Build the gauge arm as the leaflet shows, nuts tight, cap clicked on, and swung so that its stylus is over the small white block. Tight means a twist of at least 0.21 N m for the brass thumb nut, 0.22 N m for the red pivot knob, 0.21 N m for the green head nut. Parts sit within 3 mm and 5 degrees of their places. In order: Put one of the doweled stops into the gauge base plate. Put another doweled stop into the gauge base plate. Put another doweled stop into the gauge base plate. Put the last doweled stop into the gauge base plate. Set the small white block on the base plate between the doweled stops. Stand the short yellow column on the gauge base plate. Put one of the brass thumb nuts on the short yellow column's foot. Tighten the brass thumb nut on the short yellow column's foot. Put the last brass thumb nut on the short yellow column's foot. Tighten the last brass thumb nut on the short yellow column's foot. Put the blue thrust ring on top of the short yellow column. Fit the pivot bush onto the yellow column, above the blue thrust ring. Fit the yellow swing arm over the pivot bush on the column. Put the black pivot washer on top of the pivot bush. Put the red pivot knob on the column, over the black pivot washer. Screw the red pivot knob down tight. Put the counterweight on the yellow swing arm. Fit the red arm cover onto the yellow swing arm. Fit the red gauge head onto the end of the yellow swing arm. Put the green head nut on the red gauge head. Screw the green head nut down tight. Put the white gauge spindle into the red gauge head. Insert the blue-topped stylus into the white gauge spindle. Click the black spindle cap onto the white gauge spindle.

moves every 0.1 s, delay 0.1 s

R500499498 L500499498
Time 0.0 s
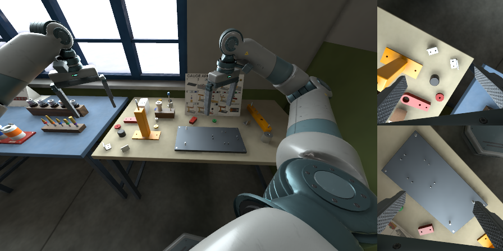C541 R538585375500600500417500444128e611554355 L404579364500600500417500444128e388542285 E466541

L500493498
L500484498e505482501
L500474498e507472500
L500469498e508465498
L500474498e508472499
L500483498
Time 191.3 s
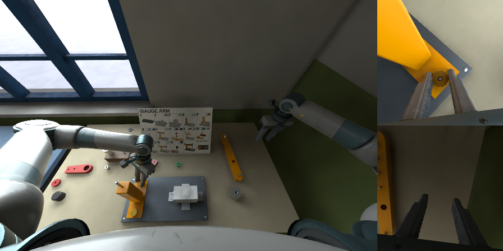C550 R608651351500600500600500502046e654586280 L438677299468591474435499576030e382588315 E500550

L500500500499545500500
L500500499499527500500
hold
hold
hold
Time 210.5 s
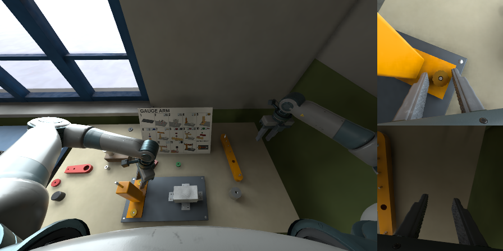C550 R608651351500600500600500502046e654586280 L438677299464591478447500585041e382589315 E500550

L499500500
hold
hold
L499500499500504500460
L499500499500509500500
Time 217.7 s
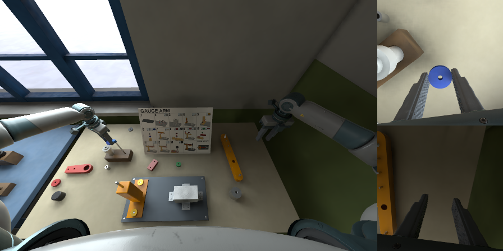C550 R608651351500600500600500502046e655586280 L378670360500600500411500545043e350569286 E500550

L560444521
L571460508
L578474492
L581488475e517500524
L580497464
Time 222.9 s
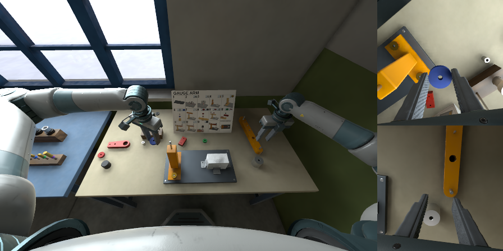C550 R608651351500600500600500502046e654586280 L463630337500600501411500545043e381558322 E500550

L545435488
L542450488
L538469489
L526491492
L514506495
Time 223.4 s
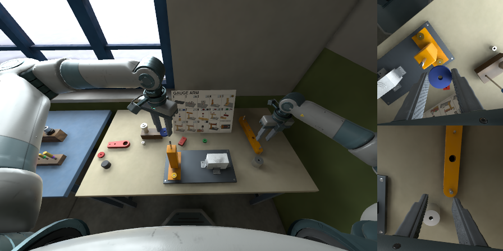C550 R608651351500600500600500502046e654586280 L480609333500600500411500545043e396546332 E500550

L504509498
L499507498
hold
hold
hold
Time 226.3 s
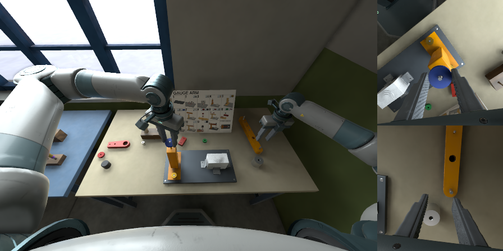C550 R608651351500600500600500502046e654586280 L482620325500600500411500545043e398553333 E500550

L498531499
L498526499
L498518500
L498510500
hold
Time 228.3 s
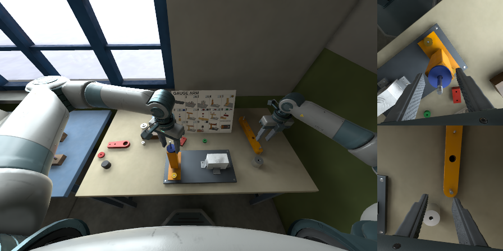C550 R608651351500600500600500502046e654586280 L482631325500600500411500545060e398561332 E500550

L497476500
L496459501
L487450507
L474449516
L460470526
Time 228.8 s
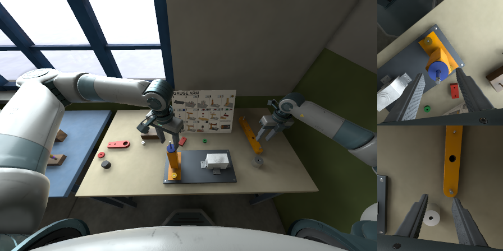C550 R608652351500600500600500502046e654586280 L481621326500600500411500545060e397554332 E500550

L450498532
L446526535
L445543535
L448551534
L450555533e470527474
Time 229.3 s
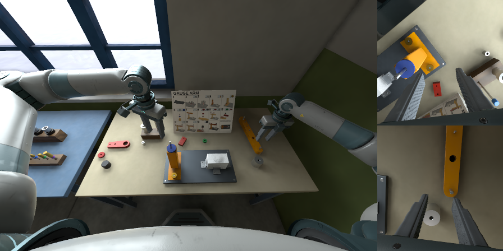C550 R608651351500600500600500502046e655586280 L462622340501600499411501545060e377556320 E500550

L451557532e475526476
L452558531e480524479
L452559531e482524480
L453559531e488525484
L455557530e492524487
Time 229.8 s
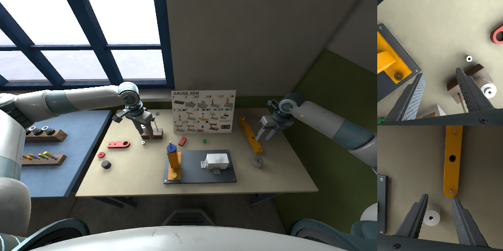C550 R608652351500600500600500502046e655586280 L445642351500600499411501545060e370564312 E500550

L458553528e495521490
L465544523
L474532517
L484520510
hold
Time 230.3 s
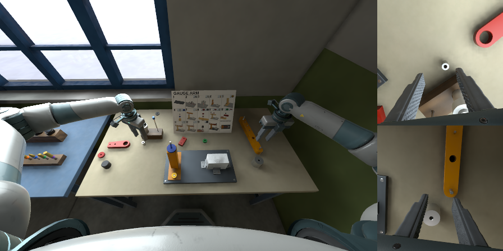C550 R608651351500600500600500502046e655586280 L428663362500600499411501545060e367573308 E500550

hold
hold
hold
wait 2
L501499499
hold
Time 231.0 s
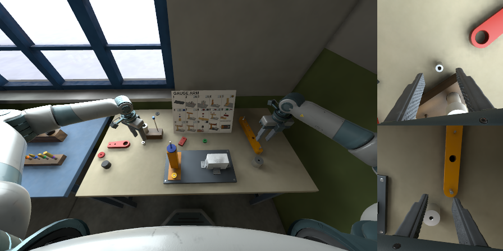C550 R608651351500600500600500502046e655586280 L427665363500600500411500545060e367573308 E500550

hold
hold
L500501499500500500484
L500508499
L500518498
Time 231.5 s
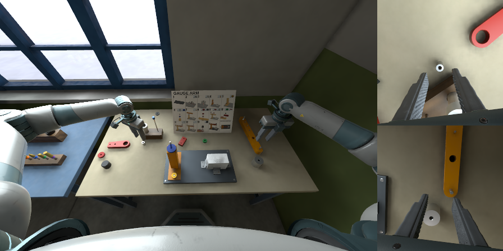C550 R608651351500600500600500502046e655586280 L427666363500600500411500545044e367573308 E500550

L500531498
L500541499
L500541499
L500534499
L499521499
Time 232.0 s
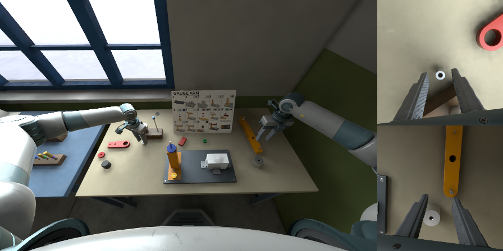C550 R608651351500600500600500502046e655586280 L427678363500600499411500545044e370579308 E500550

hold
L500503499
Le502498503
hold
hold
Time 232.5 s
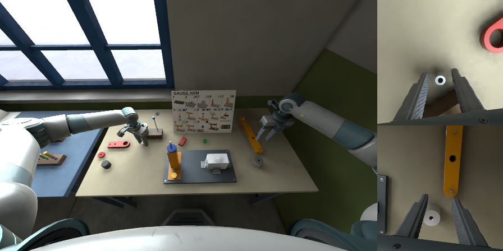C550 R608651351500600500600500502046e655586280 L427683363500600500411500545044e371582308 E500550

hold
hold
L499499499500500500460
L499499499500500500460
L499499499500500500467
L500500499
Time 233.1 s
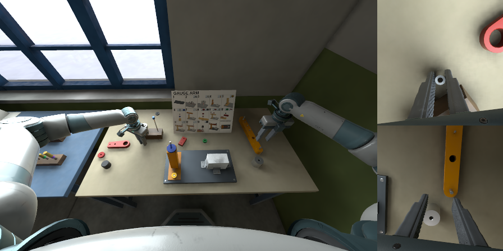C550 R608651351500600500600500502046e655586280 L427682363500600500411500545017e371581309 E500550

L500496499
L500489499
L504477496
L511462491
L522450483
L533443477
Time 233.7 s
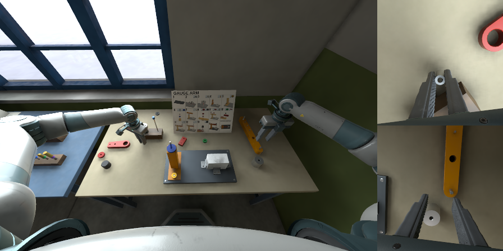C550 R608651351500600500600500502046e655586280 L429675362500600500411500545017e369577308 E500550

L541441471e504477511
L545440468e508475515
L546439467
L546440466
L547440466
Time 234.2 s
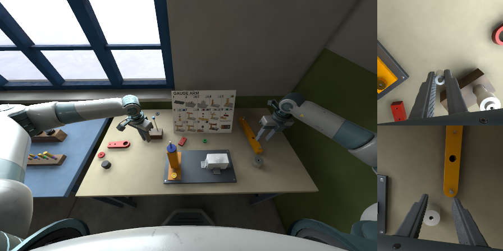C550 R608652351500600500600500502046e654586280 L444654352500600501411500545017e370570312 E500550

L547440466
L547439466
L547439466
L547439465e537468529
Re499500502 L547440465e541464529
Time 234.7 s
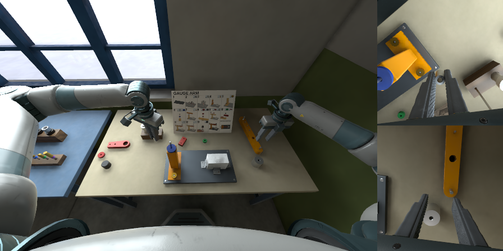C550 R608652351500600500600500502046e654586280 L464628338500600501411500545017e382558324 E500550

L545443466
L543450468
L534465474
L522487483
L510502491
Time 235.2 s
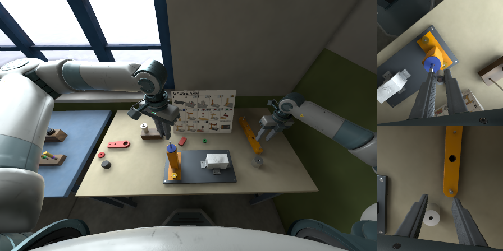C550 R608652351500600500600500502046e654585280 L481608326500600500411499545017e397546333 E500550

hold
hold
hold
hold
hold
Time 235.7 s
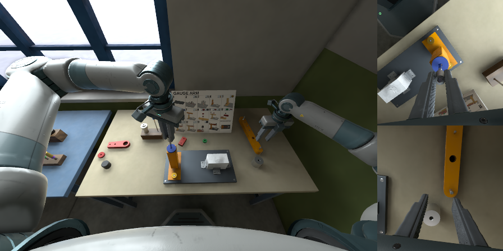C550 R608652351500600500600500502046e655585280 L483610325500600500411500545017e399547333 E500550

L499502499
L499505499
L499508499
L499509499
L499509499
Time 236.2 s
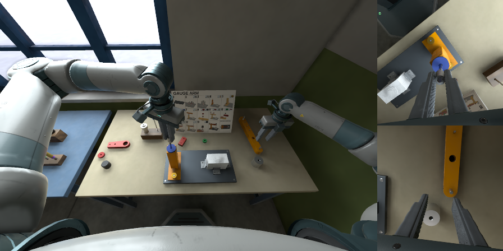C550 R608652351500600500600500502046e654585280 L483612325500600500411500545017e399549333 E500550

L499507499
L499505499
L499503499
hold
hold
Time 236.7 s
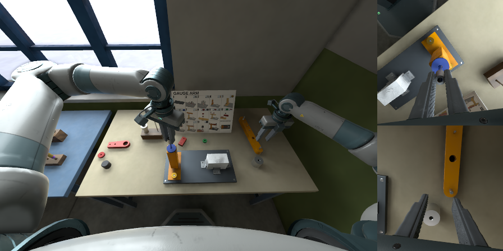C550 R608652351500600500600500502046e654585280 L483614325500600500411500545017e399551333 E500550

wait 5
L498502499
L498507498
L499515498
L499523498
L499527499
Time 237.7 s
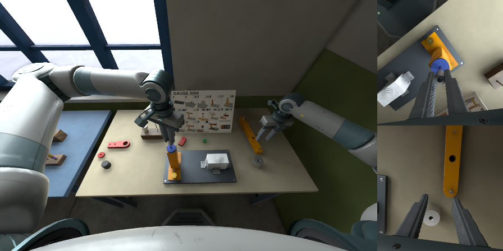C550 R608652351500600500600500502046e654585280 L482617325500600500411500545017e398553333 E500550

L499527499
L499521499
L499515499
hold
hold
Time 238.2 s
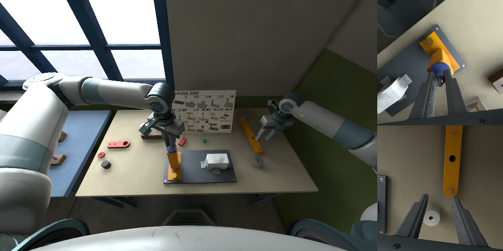C550 R608652351500600500600500502046e654585280 L483626325500600500411500545017e398559333 E500550

hold
R499499499500500500520 L499501499500500500517
hold
hold
hold
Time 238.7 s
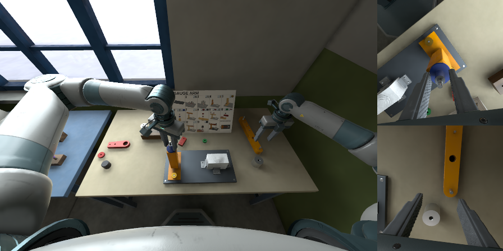C550 R608652351500600500600500502066e654585280 L483627325500600500411500545034e398560332 E500550

R499497500 L499498498
R500493504 L499491498
R500486512500499500500 L498482499
R502472525500497500500 L492464502
R503458538500496500500 L484449507
R503446549500495500500 L468442515
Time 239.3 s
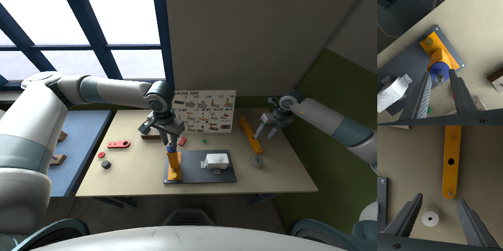C550 R608647356500600500600500504066e652584285 L481620325500600500411500545034e396554332 E500550

R504440554501494500500 L453442522
R503439555501494500500e476471549 L442444527500500500500
R503442551501495499500e478463545 L437445529
R503453541501496499500e482462537 L436445529
R503465529501497499500e486472526 L437446529
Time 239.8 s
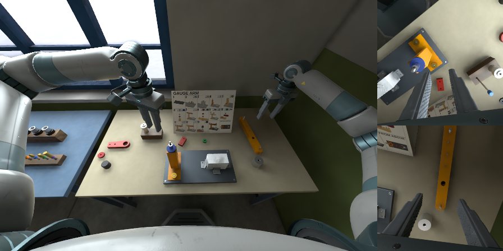C550 R610625377499600500599501511066e644573302 L463598335500600500411500545034e378541320 E500550

R503480516e491483516 L440448528e466477467
R501490507 L445452525e471472468
L456462520e480474475
L468472514
R500499499500500500500 L482484508
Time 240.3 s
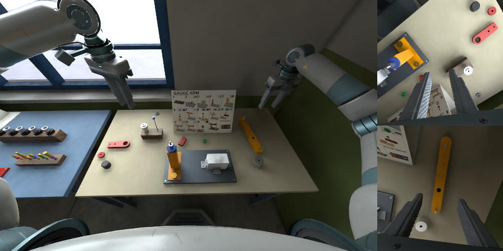C550 R611618383500600500599500513066e643568306 L441579346501600500411501545034e367531308 E500550

L491492504
hold
hold
hold
hold
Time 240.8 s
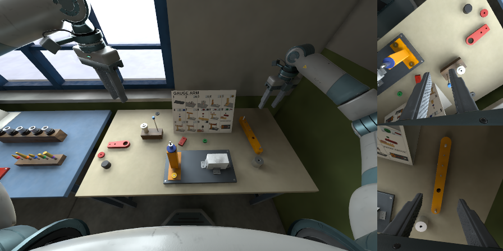C550 R611618383500600500599500513066e642568305 L438576347500600500411500545034e366530307 E500550

hold
hold
R499502499 L500503499
R499508499e497510503 L500508499e501510501
R499515499e497518503 L499516498e501517501
R500523499e498526502 L499523498e501525501
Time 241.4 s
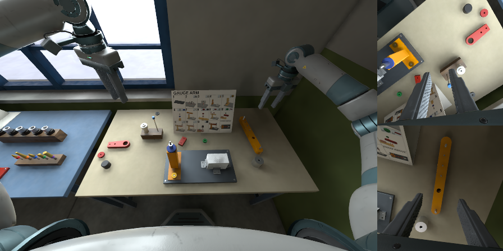C550 R611618383500600500599500513066e642569306 L438577347500600500411500545034e366530307 E500550

R500529499e498530502 L499530499e500530501
R500534499e498532501 L500534499e500534502
R500532499e498530502 L500532499e500532502
R500529499e498529502 L500529499e501530502
R499527499e498528502 L500527498e501529501
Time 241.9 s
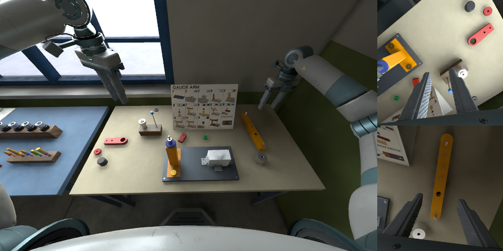C550 R611620383500600500599500513066e642569305 L438578347500600500411500545034e366531307 E500550

R499527498e498530502 L500527498e501530501
R499529498e498531502 L500529498e501531501
R500529499e498531502 L500529499e501531501
R500529499e498531502 L500530499e501532501
R500530499e498532502 L500531499e501532501
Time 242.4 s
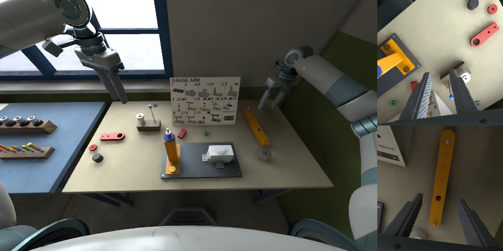C550 R611619383500600500599500513066e643568305 L438578347500600500411500545034e366530307 E500550

R499530499e498532502 L499531499e501533501
R499530499e498532502 L499531499e501533501
R499529499e498531503 L499529499e501532501
R500525499e498530503 L500525499e502529501
R500519499e498525503 L500519499e502524502
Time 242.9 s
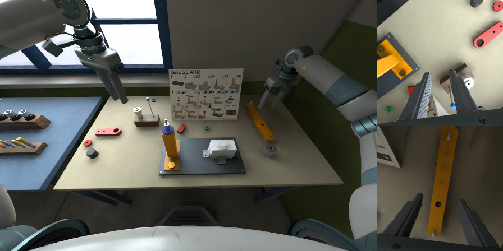C550 R611619383500600500599500513066e643569306 L438578347500600500411500545034e366531307 E500550

L500511499
hold
hold
hold
R500506499
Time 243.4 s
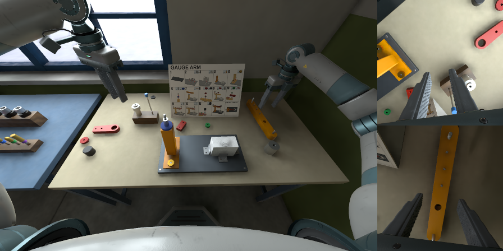C550 R611617383500600500599500513066e642568306 L438576347500600500411500545034e366530307 E500550

R500514499
R500525498
R501532498
R501536498
R501537499
